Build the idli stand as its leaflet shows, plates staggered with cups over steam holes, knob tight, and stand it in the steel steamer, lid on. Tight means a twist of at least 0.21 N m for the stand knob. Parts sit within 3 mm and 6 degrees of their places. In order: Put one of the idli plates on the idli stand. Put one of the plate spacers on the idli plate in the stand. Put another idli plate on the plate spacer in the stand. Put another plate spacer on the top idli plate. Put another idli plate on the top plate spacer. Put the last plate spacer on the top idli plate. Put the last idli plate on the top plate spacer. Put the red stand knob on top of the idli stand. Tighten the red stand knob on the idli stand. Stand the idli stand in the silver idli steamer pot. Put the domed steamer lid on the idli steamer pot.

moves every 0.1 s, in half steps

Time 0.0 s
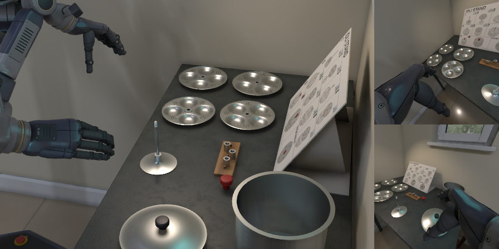C533 R439653465525581553596473497096t515488623i521606624m504606625r487607622l472604602e358681454 L437660575526596486434507425096t515512623i521394624m504394625r487393622l472396602e374660512

R499498502 L499500502
Lm500502500
Li498500500m500519499r500511501l500502501
Li496500500m500544485r500542494l502524507
Li495500500m502555462r502563467l506554496
Lm502541456r503551448l507561468
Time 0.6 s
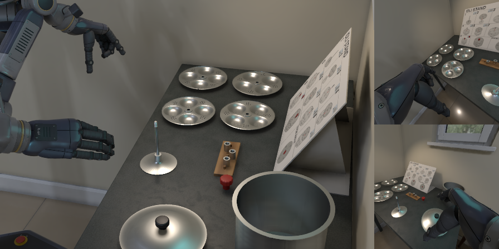C533 R439653465525581553596473497096t515488623i521606624m504606625r487607622l472604602e358681454 L437660575526596486434507425076t515512623i517395624m505447599r488450603l476437606e374660512

Li498500500m502518469l505539455
Ll501511465
Lm500501494l500499484
Lm500500495r500499495l500499494
Rm500498500 Ll501500497
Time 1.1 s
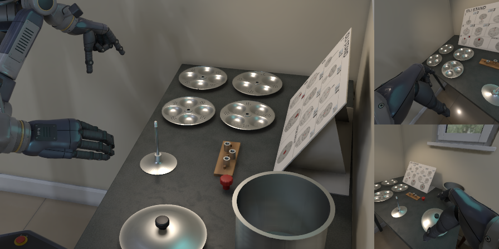C533 R439653465525581553596473497096t515488623i521606624m504606625r487607622l472604602e358681454 L437660575526596486434507425072t515512623i515395624m506457575r490460568l478461561e374660512

Ri498500500m500481499r500489501l500498501
Ri496500500m500456485r500458494l502476507
Ri495500500m502445462r502437467l506446496
Rm502459456r503449447l507439468
Ri498500500m502482469r502477457l505461455
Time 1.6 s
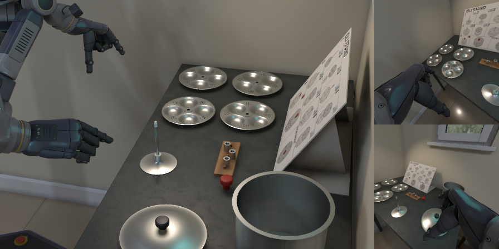C533 R439653465525581553596473497073t515488623i516605624m505548591r489543591l477550598e358681454 L437660575526596486434507425072t515512623i515395624m506457574r490460566l479461560e374660512

Rl501489465
Rm500499494r500500496l500501484
Rm500500495r500500498l500501494 Lt500499500i500501500
Rr500501495l501500497 L498498496500502500500t500497501i500503501
Rr500501496 L494496487500506500500t500487503i500513503m500500498r500500498l500499498
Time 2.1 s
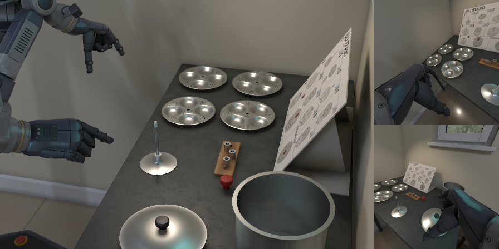C533 R439653465525581553596473497072t515488623i515605624m506544574r490540569l478539561e358681454 L437660574526596486433507426070t515511623i516396624m506457574r490460566l479461560e374660512

Rr500500498 L492496476497512501500t500494502i500507502m501500500r500500499l500500499
Rr500500499 L490494467497516501500t500491502i500509502m500500499r500500499l500500499
L490494463497518501500t500499499i500501499m500500501r500500501l500500501
L490494463497518501500i500502499
L490494460497518501500t500494499i500505499m500500501
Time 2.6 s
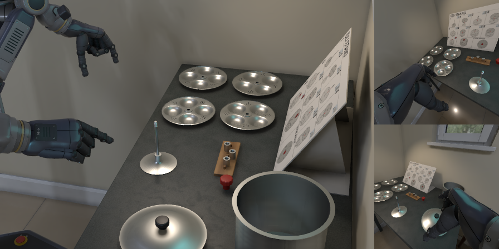C533 R439653465525581553596473497072t515488623i515605624m506544574r490540566l479539560e358681454 L435659565523595481424505436055t515501625i516407626m506457574r490460566l479461559e367660512

L488494455497520501500t500496500i500504500r500500499
L487494446496524502500t500486501i500514501m500500497r500500497l500500498
L483494433496530502500t500496500i500504500m500500501r499500500l500501500
L482494424496534502500t500492499m500500501r500500501l500500501e451500509
L480496419494536501500t500496499i500500499e450498511
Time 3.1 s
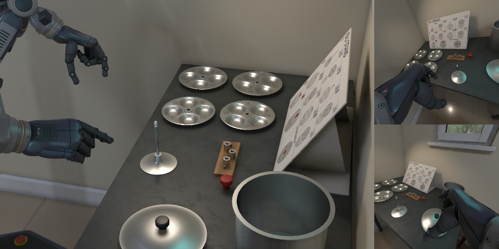C533 R439653465525581553596473497072t515488623i515605624m506544574r490540566l479539560e358681454 L431657548515595474410503457040t515491625i516416626m506457574r490460565l478461559e356661514

L481496417494536501500t500499499e441484510
L481498417494536501500t500498500i500504500e441476510
L481500417494536501500t500495500i500505500m500500499r500500499l500500499e456484513
L480502419494538501500t500487499i500511499m500500497r500500497l501500497
L481508422494538501500t500497500i500504500m500500499r499500500l501500500
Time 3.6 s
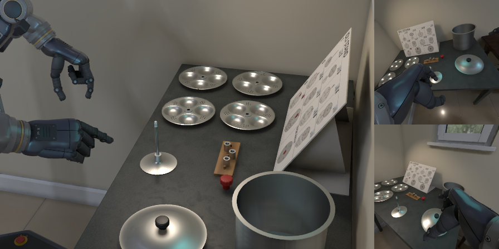C533 R439653465525581553596473497072t515488623i515605624m506544574r490540566l479539560e358681454 L425657522502594466400500494025t515481624i516425625m506456572r490460564l479461558e343658518

L482514427493536503500t500504500i500497500m500500501r500500501
L485522431493536503500
L486532437494536501500e490510512
L489542443494536501500
L490548449494536501500
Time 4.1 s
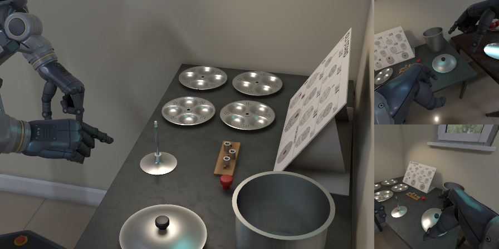C533 R439653465525581553596473497072t515488623i515605624m506544574r490540566l479539560e358681454 L420665505489592463403498525034t515487624i516420625m506457574r490460566l479461560e340661521

L491558454494536501500
L491568459494536501500
L493574462494536501500e509532515
L495578466494536501500e515536517
L495580466494536501500e524546522
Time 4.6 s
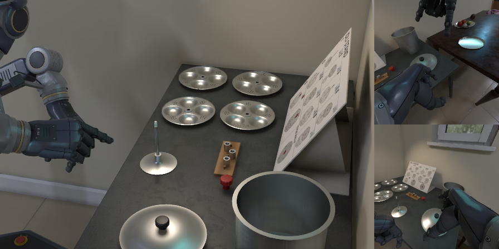C533 R439653465525581553596473497072t515488623i515605624m506544574r490540566l479539560e358681454 L417683493474590466417498556034t515487624i516420625m506457574r490460566l479461560e341670525

L495580466494536501500
L495582466494536501500
L495582466494536501500
L497570472496530500500
L498550480497522501500
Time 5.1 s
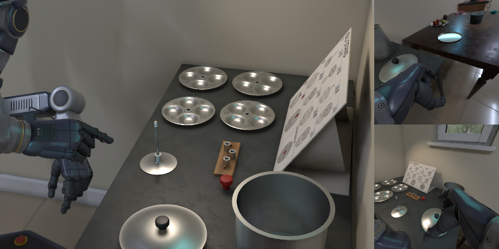C533 R439653465525581553596473497072t515488623i515605624m506544574r490540566l479539560e358681454 L415706483462589473442500582034t515487624i516420625m506457574r490460566l479461560e348680531

L498528489497514501500
hold
L499502502
hold
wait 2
L501498503
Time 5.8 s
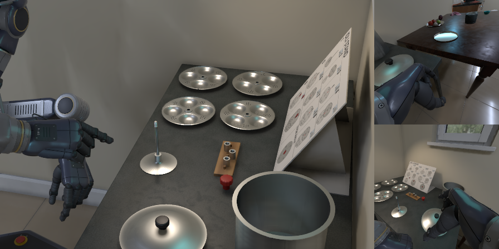C533 R439653465525581553596473497072t515488623i515605624m506544574r490540566l479539560e358681454 L415709482461588474446500584034t515487624i516420625m506457574r490460566l479461560e350682531

L500496504
Le499494494
hold
L499500502
hold
hold
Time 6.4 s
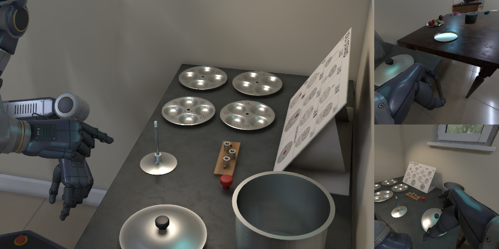C533 R439653465525581553596473497072t515488623i515605624m506544574r490540566l479539560e358681454 L415709482461588474446500584034t515487624i516420625m506457574r490460566l479461560e350681531

Le513528525
Le524550548
Le530554557
Le534548555
Le537542554
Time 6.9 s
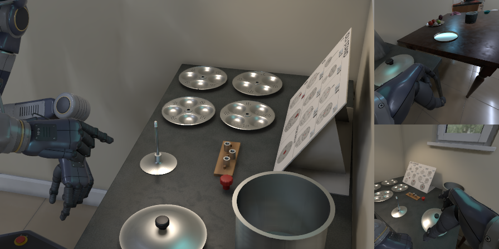C533 R439653465525581553596473497072t515488623i515605624m506544574r490540566l479539560e358681454 L415709482461588475446500584034t515487624i516420625m506457574r490460566l479461560e356692542

Le536536551
Le538530548
Le536526544
Le535520541
Le534516536
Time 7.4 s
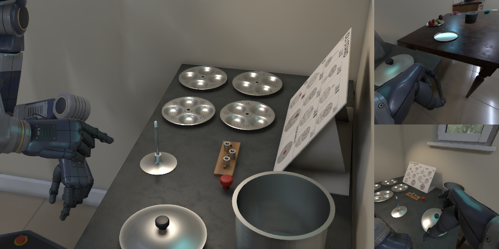C533 R439653465525581553596473497072t515488623i515605624m506544574r490540566l479539560e358681454 L415709482461588475446500584034t515487624i516420625m506457574r490460566l479461560e365700555

Le530512531
Le523508524
hold
hold
hold
L499498502
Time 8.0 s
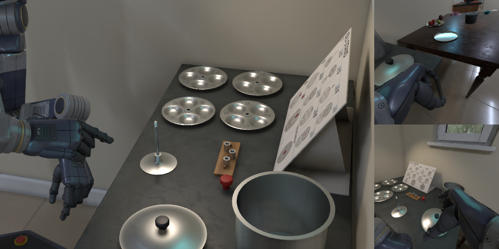C533 R439653465525581553596473497072t515488623i515605624m506544574r490540566l479539560e358681454 L415709482461588474446500584034t515487624i516420625m506457574r490460566l479461560e370702560

R499492502e500494500 L499492502e503494499
R499482502e500482500 L499480502e503482499
R498468503e500470500 L499468502e501468498
R498458503e500460500 L499458502e500460496
R499448502e504454498 L499450502e503456492
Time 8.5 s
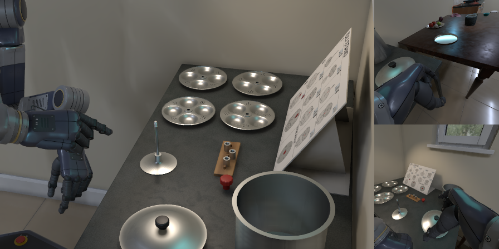C533 R439648465525581553596473497072t515488623i515605624m506544574r490540566l479539560e358675454 L415703482461588474446500584034t515487624i516420625m506457574r490460566l479461560e370696560

R499446502e505452496 L499448502e503456492
R499454502e503456499 L499454502e502458494
R499458502e500460500 L499458502e500458496
R499458502e500460500 L499458502e499458497
R499458502e500458500 L499458502e501458498
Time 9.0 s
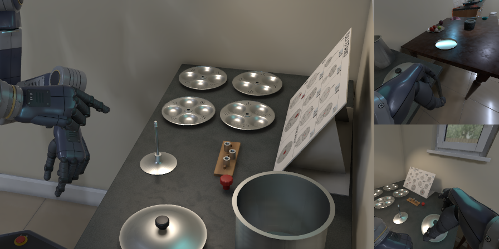C533 R439634465525581553596473497072t515488623i515605624m506544574r490540566l479539560e359662453 L415689482461588474446500584034t515487624i516420625m506457574r490460566l479461560e370684559

R496458502e500460500 L499458502e501458498
R498458503e500460500 L499458502e501458498
R499460502e500460500 L499460502e501458498
R499462502e499460502 L499462502e500460500
R499458502e500458500 L499460502e501458498
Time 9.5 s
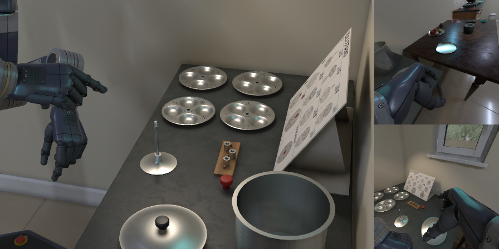C533 R439623465525581553596473497072t515488623i515605624m506544574r490540566l479539560e359651453 L415678482461588474446500584034t515487624i516420625m506457574r490460566l479461560e370673559

R499456502e500458500 L499458502e501458498
R498458503e500458500 L499458502e501458498
R498464503e499462502 L498464503e499460502
R499472502e495468504 L498474503e498464506
R499486502e496482502 L499486502e501478503
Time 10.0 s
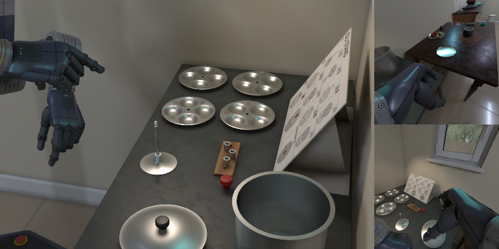C533 R439613465525581553596473497072t515488623i515605624m506544574r490540566l479539560e358641454 L415669482461588474446500584034t515487624i516420625m506457574r490460566l479461560e370662560

hold
hold
hold
hold
hold
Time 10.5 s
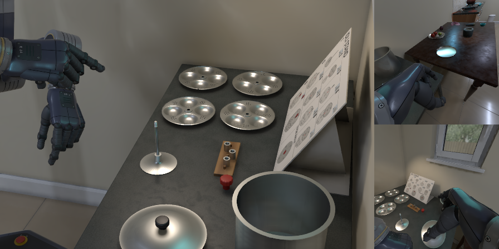C533 R439613465525581553596473497072t515488623i515605624m506544574r490540566l479539560e358640454 L415668482461588474446500584034t515487624i516420625m506457574r490460566l479461560e370661560

B502504503
B508514509
B514526516
B520537523
B524545530
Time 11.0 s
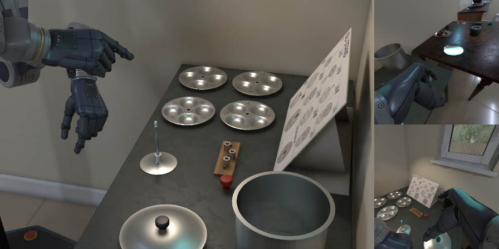C533 R456613478522581555596472502072t515488623i515605624m506544574r490540566l479539560e372640461 L431668494462588472441500581034t515487624i516420625m506457574r490460566l479461560e380661568

L503500507 B527551533
B528553534
R491496499 B528553534
B526549532
B522542527
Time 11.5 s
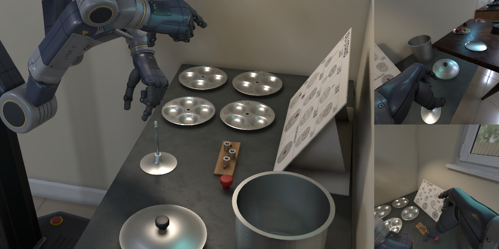C533 R491613512514581557595473515072t515488623i515605624m506544574r490540566l479539560e409640484 L464668525466588467431500573034t515487624i516420625m506457574r490460566l479461560e403661592

B517532521
B511521514
B505509506
hold
hold
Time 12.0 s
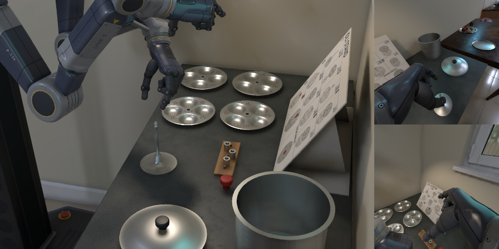C533 R498613522513581557594473518072t515488623i515605624m506544574r490540566l479539560e421640494 L471668533467588466429500570034t515487624i516420625m506457574r490460566l479461560e410661601

hold
hold
hold
hold
hold
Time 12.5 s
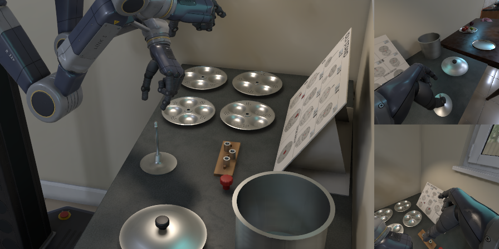C533 R499613522513581557595473518072t515488623i515605624m506544574r490540566l479539560e421640493 L472668534467588466429500570034t515487624i516420625m506457574r490460566l479461560e411661600

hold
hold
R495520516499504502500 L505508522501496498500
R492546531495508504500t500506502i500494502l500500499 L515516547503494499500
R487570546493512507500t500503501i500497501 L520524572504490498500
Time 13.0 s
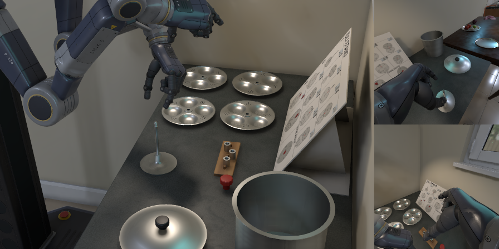C533 R498620525513582555596475514068t515490624i516603625m506544574r490540566l479539559e419644496 L474671540469589467427500568034t515487624i516420625m506457574r490460566l479461560e410662603

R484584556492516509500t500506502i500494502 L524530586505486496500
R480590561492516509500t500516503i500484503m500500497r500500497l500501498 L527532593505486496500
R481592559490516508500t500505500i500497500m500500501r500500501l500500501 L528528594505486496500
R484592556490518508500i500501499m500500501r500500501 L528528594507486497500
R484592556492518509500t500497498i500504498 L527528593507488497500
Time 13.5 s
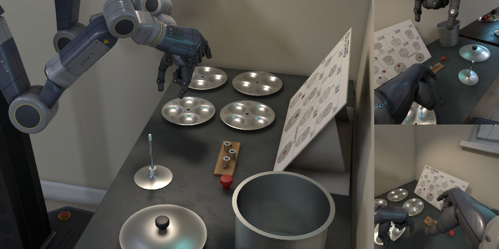C533 R493645541514588546599484500056t515498625i515596626m506543574r490540566l478539560e405656507 L482679565476592468418499558034t515487624i516420625m506457574r490460566l479461560e406664616

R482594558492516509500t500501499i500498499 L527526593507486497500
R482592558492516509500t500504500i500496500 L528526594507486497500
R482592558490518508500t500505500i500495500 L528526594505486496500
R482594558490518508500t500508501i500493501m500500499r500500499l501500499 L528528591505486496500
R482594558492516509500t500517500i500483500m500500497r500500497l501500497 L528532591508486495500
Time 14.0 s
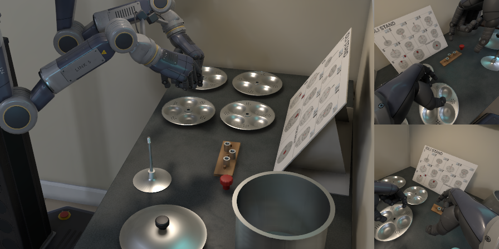C533 R489671556513592537599492485045t515505625i516588626m506544574r490540566l479539559e392662515 L490687590483594469411499546034t515487624i516420625m506457574r490460566l479461560e404664620

R484592556492516509500t499504500i499497500m501500500r501500500l501500500 L527534588507486497500
R484592556492518509500t500501499i500499499m500500501r500500501l500500501 L526538585507486497500
R483592553492518509500t500503499i500495499m500500501r500500501l500500501 L525544584507486497500
R484594551493516507500t501512499i501486499m500500498r499500498l500501498 L522552581508488495500e524498470
R486590548493514507500t500502500i500498500m500500501r499500500l500501500 L520556572506488494500e528498471
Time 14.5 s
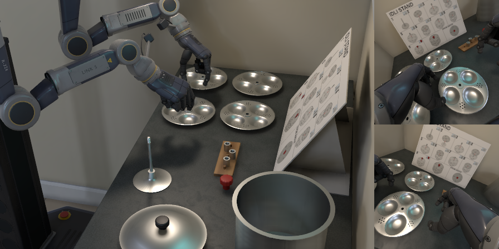C533 R485698571509596528596499471026t516518624i516574625m506544573r490540565l479539558e390662519 L498700614490596473406500535034t515487624i516420625m506457574r490460566l479461560e408664614

R490574531495510504500i500504500m500500501r500500501l500500501 L513552544504492498500e517498485
R495552511 L504542519
R494528501 L499522502
R497508498500500500500 L497506498
hold
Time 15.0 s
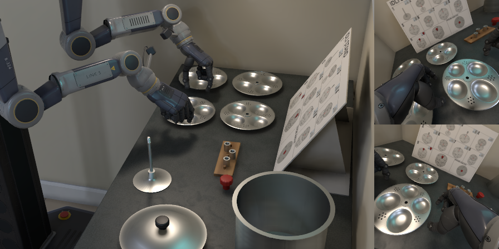C533 R484707574509596526595500468034t515513624i515580625m506544574r490540566l479539560e392662520 L499707618491596474405500533034t515487624i516420625m506457574r490460566l479461560e410664612

R498498499
hold
hold
hold
R497496498 L497496498
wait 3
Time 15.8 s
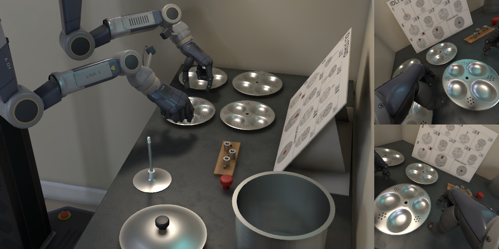C533 R484707573509596526595500468034t515513624i515580625m506544574r490540566l479539560e392662520 L499707618491596474405500532034t515487624i516420625m506457574r490460566l479461560e410664612

R497518498 L498518496
R496536495 L499536494
R496538495 L498536496
R498526496 L497526498
R498512499 L496514500
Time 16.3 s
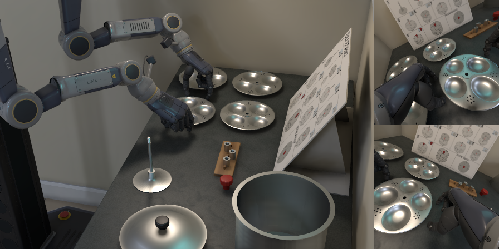C533 R484715573509596526595500468034t515513624i515580625m506544574r490540566l479539560e391662520 L499715617491596474405500532034t515487624i516420625m506457574r490460566l479461560e409664613

hold
hold
L498498499
R498500499
R498502499 L498502499
R498504499 L498504499
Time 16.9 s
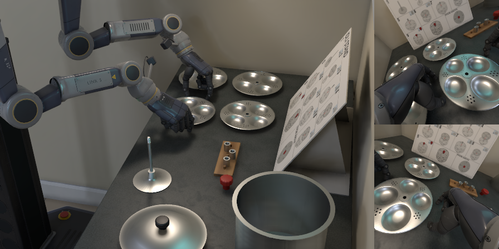C533 R484715573509596526595500468034t515513624i515580625m506544574r490540566l479539560e391662520 L499715617491596474405500532034t515487624i516420625m506457574r490460566l479461560e409664613

Li499500500
hold
hold
R498498499 L498498499t500499500
R497496501 L497496498
R497494501 L495494492
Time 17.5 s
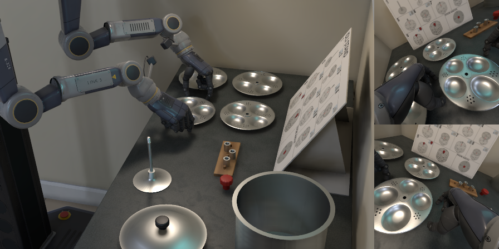C533 R484715573509596526595500468034t515513624i515580625m506544574r490540566l479539560e391662520 L499715617491596474405500532034t515487624i515420625m506457574r490460566l479461560e409664613

R497496501 L494494487
R500498504 L492496483
R502498508 L492498486
R501498510 L494500487
R502498508 L496500491
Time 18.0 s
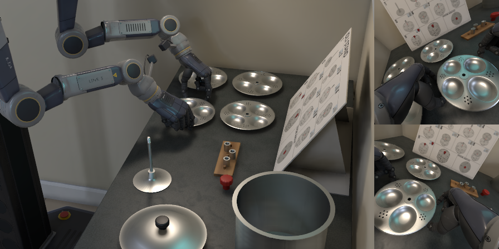C533 R484715574509596526595500468034t515513624i515580625m506544574r490540566l479539560e392662521 L498714614491596474405500532033t514486624i515420625m506457574r490460566l479461560e405664618

R501498506 L497498493t501501500
R500498504 Li501500500
R500498504
hold
hold
R498482503t502501501 L496482495t503499501i502501500
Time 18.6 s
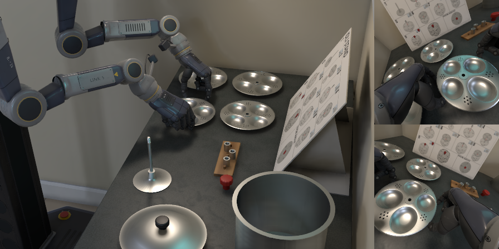C533 R485714575509596526595500467035t514513624i515581625m506544574r490540566l479539560e393662521 L498714613491596474405500532035t514487624i514419625m506457574r490460566l479461560e404664618

R499462502i501500501 L498464492
R506442490t503501501 L505444482
R512430477 L510430469
R519424467t504501499i501499500 L517424459t503499500
R522422462 L520424453
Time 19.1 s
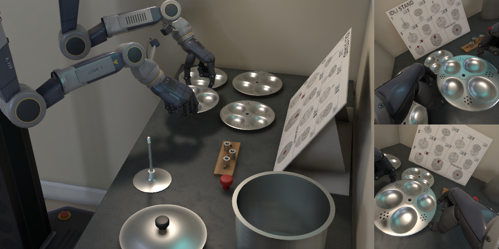C533 R487700570509596526594500467034t514513625i514581626m506544574r490540566l479539560e393661520 L501700609491596474405500532034t514487625i515419625m506457574r490460566l479461560e408664614

R523420460t502503499i501496499r500500499 L522422450e544492445
R524420458t502507499i501493499m500500497r500500497l501500498 L520422449t503499500i501502501e548488443
R521422456t502505500i501494500l501500497 L519422448e547486445
R517424454t502504500i501497500m500500497r500500497e531490484 L518424445e544482450
R514428448t502502500i501498500m500500497r500501498l500501498 L514428438t504499500e538482455
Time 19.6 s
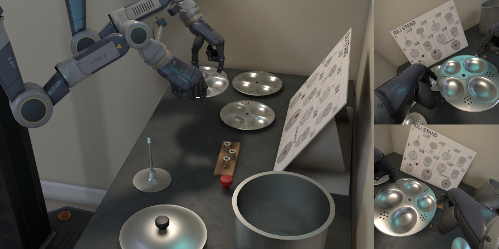C533 R494678556509596526594500467032t513515624i514579625m506544571r490540563l479539557e399660517 L507678595491596474405500532034t514487625i515420626m506457574r490460566l479461560e419661601

R510434440t502501500i501499500m500500498 L508434432e528482459
R503446431m500499500 L502444423t504499499i501502499e515484462
R496456424t502500500i501499500m500500502r500500501l500500501 L494454416e504488467
R487470420 L486468410e490494475
R479480418r500500502 L478480408t503498500e481496481
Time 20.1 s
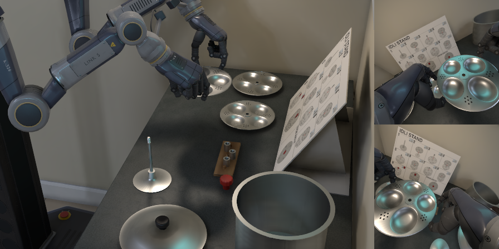C533 R494667538509596526594500467033t513514624i514580625m506543571r490541563l479540557e400659513 L507667576491596474405500532034t515487624i515420625m506457574r490460566l479461560e422657592

R473490416m500500501l500500501 L472490409e474500488
R469498419i501499500m500500501 L467498410i501501500e471502493
R461504423 L460502413e468504499
R454506426m500500501l501499501 L454506416e466506505
R447512431r500500501 L445512422t503498501e465508514
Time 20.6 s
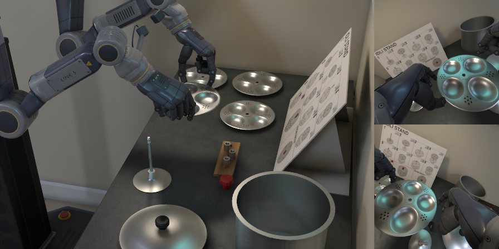C533 R484667513509596526594500467034t513514624i514581625m506544572r490541564l479539558e391661511 L497667552491596474405500532034t515487624i515420625m506457574r490460566l479461560e414658592

R440516438 L438516430i501501501e464512522
R433520448 L432518440e465514532
R428524457 L426522448t503497500e469514542
R428530461 L426528453i501501500e473514549
R432534466 L430534458e479512548
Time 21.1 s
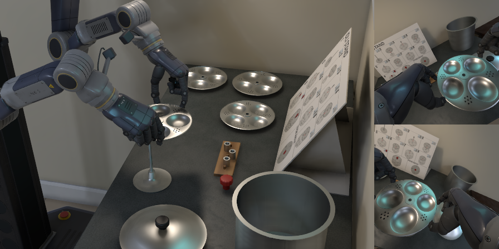C533 R467673500509596526594500467034t513514624i514581625m506543573r490541565l479539559e376664518 L481673539491596475405500532034t515487625i515420626m506457574r490460566l479461560e406662602

R453536480 L452536472
R478534493 L476534485
R493522503 L493520493
hold
hold
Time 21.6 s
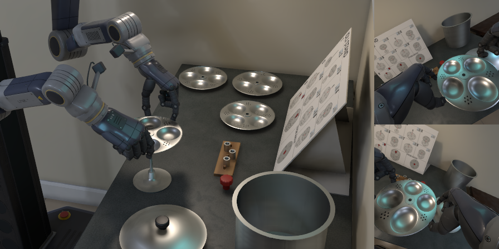C533 R461680496509596526594500467034t513514624i514581625m506543573r490541565l479539559e370664524 L475680535491596475405500532034t515486625i515419626m506457574r490460566l479461560e404663608

R498498506
R498500506 L497498498i501502499
R497504508 L496504500498500499500t503499499
R497510512 L496508502
R498514511 L496512502
R499520509 L496518500i500501500
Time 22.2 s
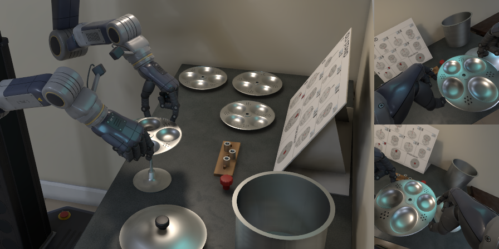C533 R461682497509596526594500467034t513514624i514581625m506543573r490541565l479539559e369664525 L474682536491596474405500532034t515487624i515420625m506457574r490460566l479461560e404663611

R498536506 L497536498
R498554506 L498554496t502498501
R498564506 L498562496i501501501
R498566506 L497564498
R498566506 L497564498
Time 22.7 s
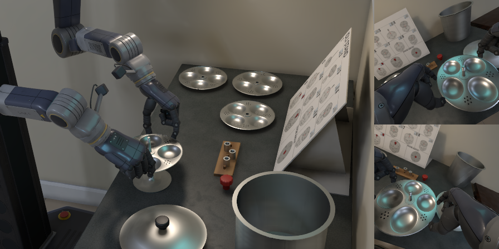C533 R461695497509596526595500467034t513514624i514581625m506543573r490541565l479539559e365663528 L474695536491596474405500532034t514487624i515420625m506457574r490460566l479461560e405664617

R498564506 L497562498
R498552506 L498550496t504498500
R498538506 L498536496i501502500
R498520506 L497518498
R498506506
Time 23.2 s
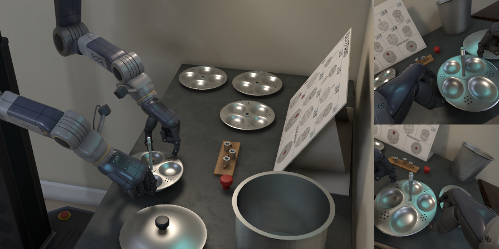C533 R461708497509596526595500467034t513514624i514581625m506543573r490541565l479539559e364663529 L474709536491596474405500532034t515487625i515420626m506457574r490460566l479461560e405664620

Lt503498500
L498498496
L499498497
R497500501 L501498503
R496498495 L502494511
R495492490 L506478520
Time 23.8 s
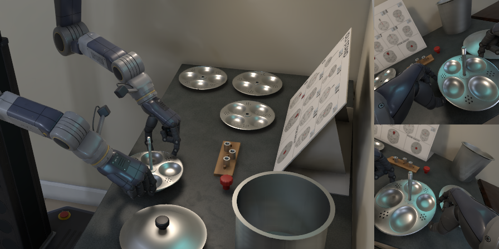C533 R461709497509596526595500468033t514514624i515580625m506543573r490541565l479539559e364663529 L475708537491596474405500532032t517486625i516421626m506457574r490460566l479461560e405664621

R492484483 L508458529t500498500
R491466480500502500500t500499500i500501500m500500502r500499501l500500501 L499434528499502502500t498500500i499500500
R491450480501506498500 L489414521497502501500t497500500i499501500
R491442485504512498500m500500501r500500501 L479402515496502502500t498500500
R493440489506520494500 L474400512496504502500
